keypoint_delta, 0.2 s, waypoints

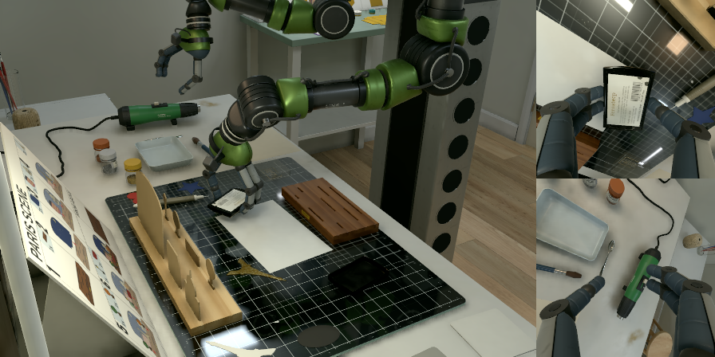R -241 477 1416, -53 85 -3, -74 -44 51, 57, tips 0 -38 145, 12 36 146, -12 36 146. L -71 594 1015, 1 100 0, -84 0 54, 55, tips 0 37 145, 12 -35 146, -12 -36 146. Base. Camera 634, 0 47 88, 100 0 0

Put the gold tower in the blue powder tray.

R500500500503502497496498502t500499500i500500500m500500500 L497515508510499491490499509t500501500i500499500m500499500 B500500500
